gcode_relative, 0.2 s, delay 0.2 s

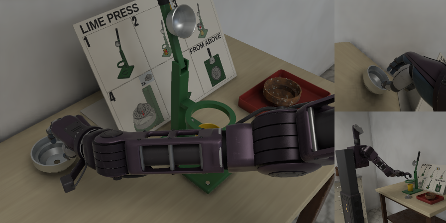R 671 -85 88, 49 -8 -87, 86 -13 50, 26, tips 13 20 104, 17 59 105, 3 59 106, -11 59 102, -23 61 91. Base. Camera 191 207 630, 45 -61 -65, -80 -59 0

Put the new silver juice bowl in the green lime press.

G91 G1 X0.0 Y0.0 Z0.0 A0.0 B0.0 C0.0 S26.3
